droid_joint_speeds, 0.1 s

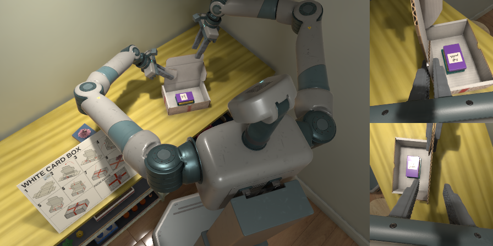R joints 103 26 -114 82 115 -62 -37, 694 -93 281, 0 27 -96, 100 -8 -2, 50. L joints 72 27 -93 68 125 -53 -74, 690 28 140, -8 -72 -69, -100 9 2, 8. Torso joints 850. Base. Camera -229 350 1367, 45 -22 -86, -30 -95 8

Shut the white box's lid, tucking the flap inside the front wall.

[-0.10, -0.77, -0.07, -1.18, -0.06, -0.65, -0.29, 0.56, 0.00, 0.00, 0.01, -0.02, 0.01, -0.01, -0.01, 0.96, 0.000, 0.000, 0.000, 0.00]
